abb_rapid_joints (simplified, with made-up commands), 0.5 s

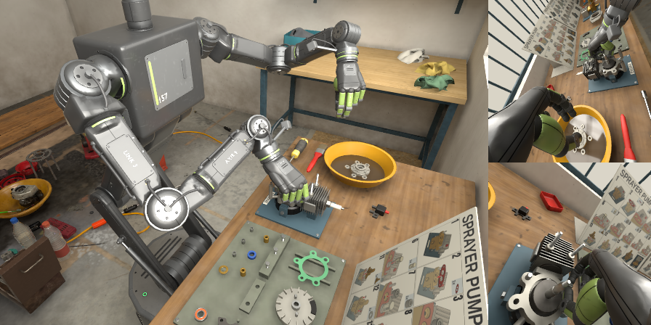R joints 45 12 -67 105 5 -104 81, 468 -6 885, 8 1 -100, 96 -28 8, 0, tips 18 35 106, 19 54 108, 7 45 62, -10 43 55, -22 42 51. L joints 49 52 -25 95 87 -88 -33, 493 282 1032, 2 -1 -100, -48 87 -2, 26, tips 15 -26 124, 23 -67 125, 6 -67 125, -10 -40 66, -21 -39 60. Torso joints 449. Base. Camera 662 -599 1476, -40 69 -60, 87 49 -2
T_ROB_R: MoveAbsJ [45.1,12.0,-67.3,105.5,5.2,-104.3,81.3], v10, fine, tool0;
T_ROB_R: g_MoveTo 0.0;
T_ROB_R: Set_thumb [18.0,34.6,106.3];
T_ROB_R: Set_index [18.8,54.3,108.5];
T_ROB_R: Set_middle [6.7,44.8,62.4];
T_ROB_R: Set_ring [-9.9,43.1,55.5];
T_ROB_R: Set_little [-21.9,41.9,50.6];
T_ROB_L: MoveAbsJ [49.0,51.7,-25.1,95.3,87.2,-88.4,-32.9], v10, fine, tool0;
T_ROB_L: g_MoveTo 26.0;
T_ROB_L: Set_thumb [15.3,-26.2,124.1];
T_ROB_L: Set_index [23.3,-67.3,124.9];
T_ROB_L: Set_middle [6.3,-67.2,125.1];
T_ROB_L: Set_ring [-10.2,-39.9,66.0];
T_ROB_L: Set_little [-21.2,-39.5,59.6];
Set_torso [449.5];
Set_base [0.0,0.0,0.0];

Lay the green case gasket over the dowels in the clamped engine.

T_ROB_R: g_MoveTo 5.8;
T_ROB_R: Set_thumb [17.9,32.1,106.6];
T_ROB_R: Set_index [17.7,62.8,107.6];
T_ROB_R: Set_middle [6.7,43.0,71.0];
T_ROB_R: Set_ring [-9.9,40.5,61.7];
T_ROB_R: Set_little [-21.4,39.8,54.2];
T_ROB_L: Set_thumb [15.2,-25.7,124.6];
T_ROB_L: Set_index [23.3,-67.5,124.9];
T_ROB_L: Set_middle [6.3,-67.8,125.1];
T_ROB_L: Set_ring [-10.3,-40.1,65.2];
T_ROB_L: Set_little [-20.9,-39.5,59.8];
